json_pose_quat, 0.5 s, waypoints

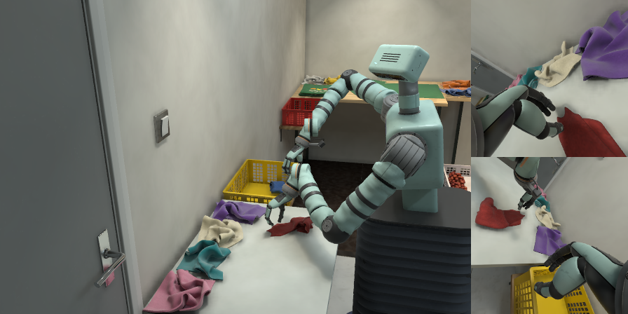R 463 -194 242, 0 0 -100, 71 70 0, 31, tips 13 17 104, 18 61 105, 3 61 105. L 477 96 163, 2 1 -100, -74 -67 -2, 24, tips 13 -21 105, 18 -57 105, 3 -57 105. Base. Camera 153 1553 997, 29 -89 -36, -96 -29 -3
{"right": {"position": [0.463, -0.194, 0.242], "rotation": [0.002, -0.385, -0.923, -0.002], "gripper": 0.031, "thumb": [0.013, 0.017, 0.104], "index": [0.018, 0.061, 0.105], "middle": [0.003, 0.061, 0.105]}, "left": {"position": [0.477, 0.096, 0.163], "rotation": [0.009, -0.914, 0.406, -0.008], "gripper": 0.024, "thumb": [0.013, -0.021, 0.105], "index": [0.018, -0.057, 0.105], "middle": [0.003, -0.057, 0.105]}, "base": [0.000, 0.000, 0.000]}

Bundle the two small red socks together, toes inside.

{"right": {"thumb": [0.012, 0.017, 0.105], "index": [0.017, 0.061, 0.105], "middle": [0.004, 0.060, 0.105]}, "left": {"position": [0.477, 0.096, 0.128], "thumb": [0.013, -0.021, 0.104], "index": [0.018, -0.058, 0.105], "middle": [0.003, -0.058, 0.106]}}
